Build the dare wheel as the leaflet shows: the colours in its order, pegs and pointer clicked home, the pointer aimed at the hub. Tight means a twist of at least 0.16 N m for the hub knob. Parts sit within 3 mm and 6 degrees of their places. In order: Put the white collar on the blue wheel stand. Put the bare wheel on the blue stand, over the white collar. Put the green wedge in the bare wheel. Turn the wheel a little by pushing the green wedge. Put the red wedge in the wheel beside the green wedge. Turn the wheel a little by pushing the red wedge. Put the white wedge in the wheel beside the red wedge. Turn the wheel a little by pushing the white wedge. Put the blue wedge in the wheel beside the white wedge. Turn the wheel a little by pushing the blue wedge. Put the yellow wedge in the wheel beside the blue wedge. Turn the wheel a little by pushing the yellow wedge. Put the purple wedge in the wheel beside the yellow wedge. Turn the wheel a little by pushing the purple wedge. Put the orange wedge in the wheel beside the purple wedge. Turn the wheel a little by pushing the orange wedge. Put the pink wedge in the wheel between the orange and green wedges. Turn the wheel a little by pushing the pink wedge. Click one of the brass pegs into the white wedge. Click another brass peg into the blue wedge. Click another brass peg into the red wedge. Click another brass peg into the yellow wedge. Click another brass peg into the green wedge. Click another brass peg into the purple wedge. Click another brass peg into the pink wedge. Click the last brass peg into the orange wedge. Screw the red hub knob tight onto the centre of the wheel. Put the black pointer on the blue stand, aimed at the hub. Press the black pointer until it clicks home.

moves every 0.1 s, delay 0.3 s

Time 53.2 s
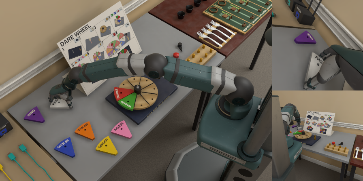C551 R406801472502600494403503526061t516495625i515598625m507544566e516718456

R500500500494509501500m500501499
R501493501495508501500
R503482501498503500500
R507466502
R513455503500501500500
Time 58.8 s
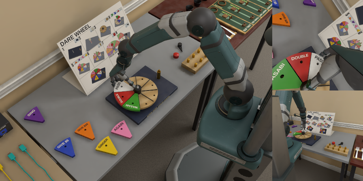C551 R482781481539591483416542535073t515488623i515608623m507543574e553667458

R502500490500498499500i499493502
hold
Ri499493502
R502501500500500500500i499492502
Ri499491502
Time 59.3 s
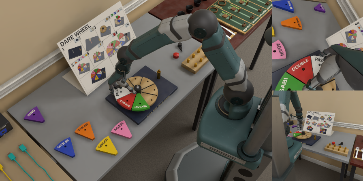C551 R482781473540591486414542529072t515488623i516606623m507543574e553666455

Ri499490503
Ri498489503
Ri498488503
Ri498487503
Ri498486503
hold
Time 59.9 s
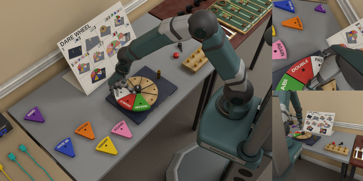C551 R482781473539591487414541529071t515488623i516604624m507543574e553666455

Rt500503501i498483503
R500500501
R496500500500500499500
R495495500
R496488500
R495490495500499500500
R491497487500496501500i500506500
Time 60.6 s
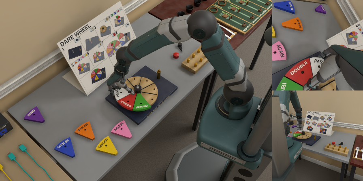C551 R480781472540591487414542528064t515491624i515596626m507543574e552667455

R484503475501493502500i501513498
R479505463501491503500i501513498
R475505454501489504500
R473505451501488504500
R473506449500488504500
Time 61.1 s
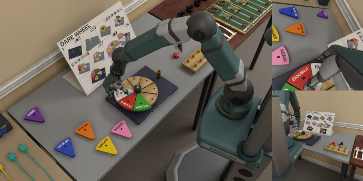C551 R475779465539592490411540521064t515491624i515596626m507543574e550668451

R473506448500489505500
R473506448500490505500
R472506449500490505500
R472507449500490505500
R473507449500491505500
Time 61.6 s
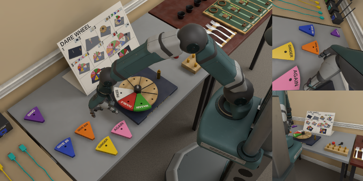C551 R460782439533594499406533502067t515491624i515602625m507543574e542673441

R474506451499492505500
R476505454499492504500
R481504464499494503500
R487503475499496503500
R494501487
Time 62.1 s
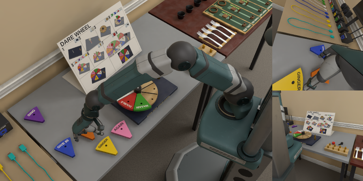C551 R445786412525597504405525485067t515491624i515602625m507543574e533684430

R498500495
hold
hold
R501505500t500498500i500502500
R501512500t500496499i500503499
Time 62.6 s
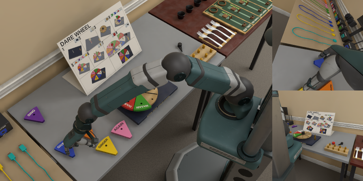C551 R440787403522597505405523480067t515491624i515602625m507543574e531687427

R500519500t500497499
R500522500
R500518500
R501512501
R504506505
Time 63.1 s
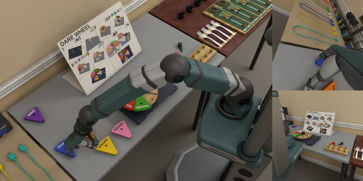C551 R440793403522597505405522480070t515488623i515602625m507543574e528690426

R508502510500501500500
R510499514500502500500
R511499517500503500500
R510500519500503500500
R507500519500503500500
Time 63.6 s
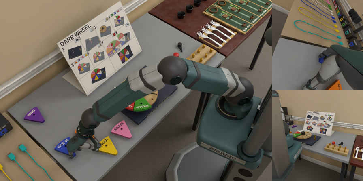C551 R442798406522597505404522481070t515488623i515602625m507543574e529689427

R504500516500503500500
R502499511
R502497504
R501494499
R498487498
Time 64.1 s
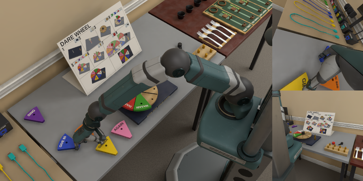C551 R446798415522598503403522486070t515488623i515602625m507543574e531686431

R493482501499502501500
R480482505497506505500
R468486509495510508500
R462491510494511509500
R462493510494510509500
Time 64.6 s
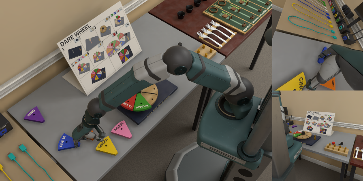C551 R444791415520598502403520488070t515488623i515602625m507543574e532684432

R470494508495508508500
R479496506497506506500
R490498503498503503500
hold
hold
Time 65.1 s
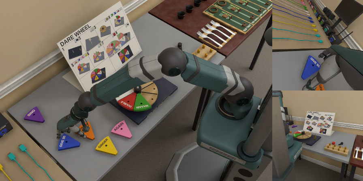C551 R425787419505599490400505504070t515488623i515602625m507543574e527690434

hold
hold
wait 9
R500507500499501500500
R500516499498502501500
R501525498498502501500
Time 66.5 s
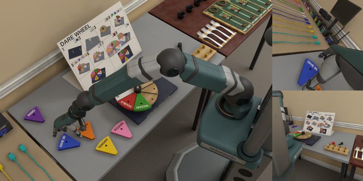C551 R424787420503599489400504506070t515488623i515602625m507543574e527690435

R501529498498502500500
R501525498
R501517499
R501508500
R500503500
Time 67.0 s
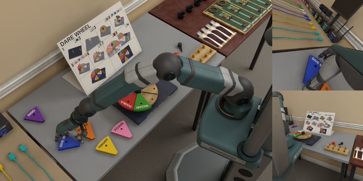C551 R424799419502599486401504509070t515488623i515602625m507543574e524696434

Ri500504499
Ri500505498
hold
Ri501503499
hold
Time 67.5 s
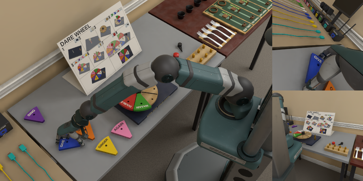C551 R424801418502599486400503509071t515488623i515605624m507543574e523697434

Ri500499500
Rt500508501i500490502
Rt500509501i500488502
R500500500500499500500t500508501i500489502
R501500500501499500500t500502500i500495501
Rt500508502i500490502m500500499
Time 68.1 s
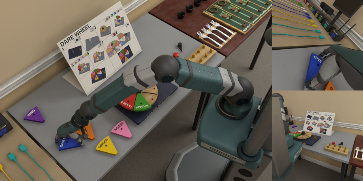C551 R424801418502599486401503509063t515494624i516600624m507543574e523697434

Rt500515502i500484502m500500497
R500501500501499499500t500520502i500480502
R500501499503495499500m500500497
R500501499505492500500t501519502m500500497
R500501499506490500500t501518502i501480502m500500497
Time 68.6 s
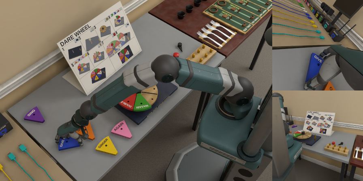C551 R424801419502599487400503508060t515495624i515598625m507544572e523697434

R500501498506491499500m500500497
hold
R500500499500501500500t500518502m500500497
R501493501499502500500
R502483502m500500497
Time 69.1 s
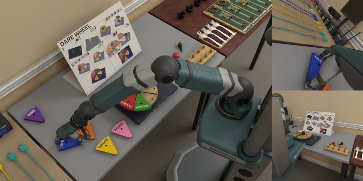C551 R424801419503600497400503495060t515495624i514598625m507544567e523698433

R505467505500501499500
R508456510500502499500
R516456521500504500500m500501499
R524465533500505500500
R530479541500507500500
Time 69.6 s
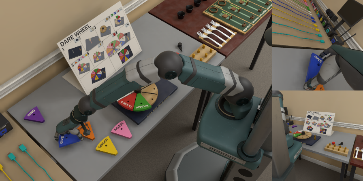C551 R426788421504600495400503497061t515495624i515597625m507544564e528689435

R534491546500508499500
R535498548500508499500
R535499548500509499500
R535500549500509500500
R536500549500510500500
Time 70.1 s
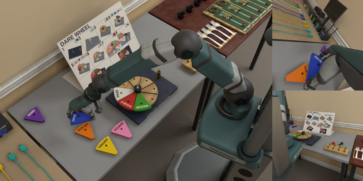C551 R442778442503600495401503510061t515495624i515597625m507545563e542673443

R536500549500510499500
R535500549500510499500
R535500550500511499500
R536500550500511500500
R535501548500511500500t499519502i501481502
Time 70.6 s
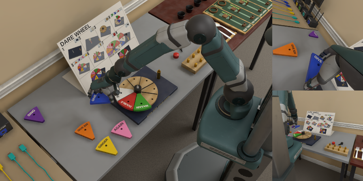C551 R461778467502600494404503529061t515495624i515597625m507545563e553666451

R533502545500511499500
R524504535500508499500
R516506523501505500500
R508504512501503500500
R503502505
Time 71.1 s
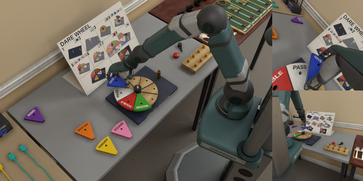C551 R478779490501600494412504547061t514495624i515597625m507545563e561662458

hold
hold
R502508500
R503516499
R502517500t502519502
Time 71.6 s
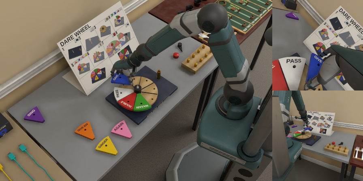C551 R480780493500600494413503549061t514495624i515597625m507545563e561662459

R501513500
R501508500
hold
hold
R500499500500500500500
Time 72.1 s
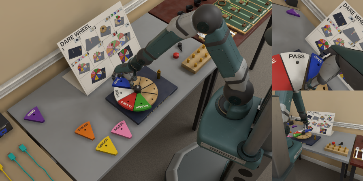C551 R481787493501600494413503549061t515495624i515597625m507545563e558665461

hold
Rt500515502i500486502
R499499500499500499500t500505501i500495501
R499498500499500497500t500499500i500501500
R499498501499500497500t500497500i500503500
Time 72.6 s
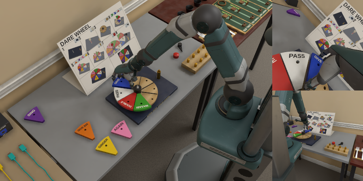C551 R481787493501600494413503549061t515495624i515598625m507545563e557665461

R499498501499500497500t500496500i500505500
R498496501497500494500t500495498i500507498m500499505
R497494501495500490500t500496499i500504499m500500506
R497493502494500487500m500500506
R498492503493500485500m500500506
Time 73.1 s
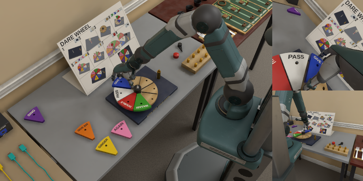C551 R481786493508599491414511549069t515490624i515603624m507544564e557665461

R500492502493500485500m500499505
R503494501494500487500
R506496498496500492500
R510499495498500496500
R510500494
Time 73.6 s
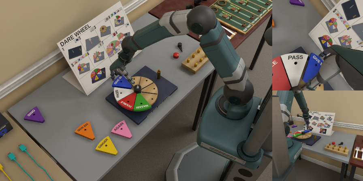C551 R482782493532592479420538546072t515487623i515606624m507543573e553669463

R508500495
R503500495500499500500
R498500493500497500500i500498501
R495500488500496499500
R494500482500494499500i500496501
